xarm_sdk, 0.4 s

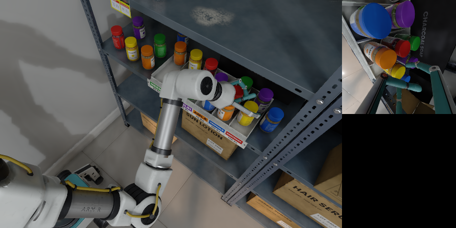R 698 -436 903, 63 -36 -69, 45 -55 70, 83, tips 0 54 154, 25 14 199, -52 30 200. Base. Camera 182 -520 1573, 40 33 -85, 63 -77 0
arm.set_servo_cartesian([697.6, -435.6, 902.7, 134.8, -10.7, 49.9])
arm.set_gripper_position(401)
arm.move_thumb(0.0, 53.6, 154.0)
arm.move_index(25.0, 14.4, 199.4)
arm.move_middle(-52.3, 30.5, 199.8)
base.move(0.0, 0.0, 0.0)

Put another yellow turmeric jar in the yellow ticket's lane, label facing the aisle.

arm.set_servo_cartesian([702.6, -438.8, 882.4, 134.9, -10.6, 49.7])
arm.set_gripper_position(405)
arm.move_thumb(0.0, 53.7, 153.9)
arm.move_index(25.2, 14.6, 199.4)
arm.move_middle(-52.2, 30.5, 199.9)
base.move(0.1, 0.0, 0.0)
